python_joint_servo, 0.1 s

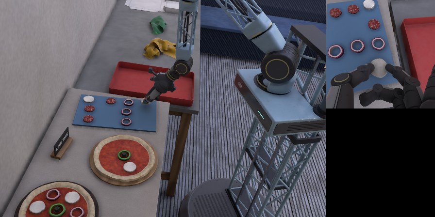R joints 41 48 1 136 -10 -37 88, 502 -331 73, 48 -25 -84, -47 -88 0, 27, tips 0 -28 175, 30 128 154, 0 22 181, -30 -25 119. Torso joints 711. Camera 908 1061 1162, -26 -74 -62, -96 24 12
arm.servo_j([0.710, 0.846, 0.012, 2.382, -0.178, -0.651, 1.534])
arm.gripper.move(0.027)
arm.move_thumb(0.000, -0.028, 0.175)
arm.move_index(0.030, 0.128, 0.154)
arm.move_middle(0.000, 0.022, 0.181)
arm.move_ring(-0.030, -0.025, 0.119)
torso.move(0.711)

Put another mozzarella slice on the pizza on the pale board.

arm.servo_j([0.659, 0.831, 0.023, 2.401, -0.131, -0.656, 1.526])
arm.gripper.move(0.012)
arm.move_thumb(0.000, -0.024, 0.174)
arm.move_index(0.030, 0.129, 0.153)
arm.move_middle(0.000, 0.018, 0.180)
